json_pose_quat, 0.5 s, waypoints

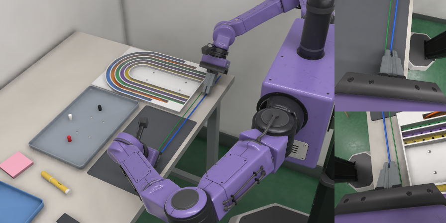R 391 -154 818, 4 65 -76, 100 -6 0, 3. L 414 211 821, -4 -65 -76, -100 7 -1, 3. Base. Camera -56 991 1816, 35 -66 -67, -90 -44 -4
{"right": {"position": [0.391, -0.154, 0.818], "rotation": [0.236, -0.684, -0.643, -0.251], "gripper": 0.003}, "left": {"position": [0.414, 0.211, 0.821], "rotation": [0.250, 0.638, -0.688, 0.237], "gripper": 0.003}, "base": [0.000, 0.000, 0.000]}

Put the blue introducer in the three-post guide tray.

{"right": {"position": [0.392, -0.153, 0.817], "rotation": [0.236, -0.685, -0.643, -0.250]}, "left": {"position": [0.410, 0.211, 0.825], "rotation": [0.251, 0.643, -0.685, 0.235]}}
